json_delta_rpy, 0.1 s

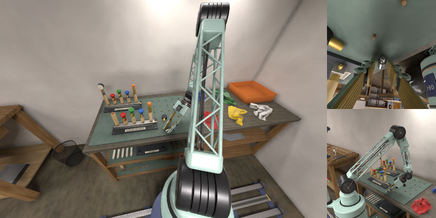R 414 -283 43, 9 72 -69, -99 12 0, 38. Base. Head -45 41. Camera 39 150 766, 53 -53 -66, -71 -70 0

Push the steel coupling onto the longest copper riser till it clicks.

{"arm": {"position": {"x": -0.1, "y": 0.5, "z": -0.2}, "grip": 0.00}}
